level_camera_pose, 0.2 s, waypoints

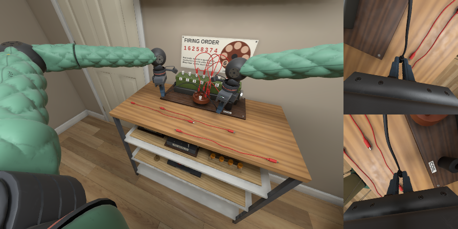R 241 379 495, -7 100 6, 63 0 77, 11. L -54 382 661, 9 100 -2, -15 0 -99, 10. Base. Camera 1304, 0 64 77, 100 0 0
R560595374493600506563500577011 L487595415509600498485500401010 B500500500

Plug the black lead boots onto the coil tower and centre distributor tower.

R568591379481597518568500574000 L500593416526597497490500400000
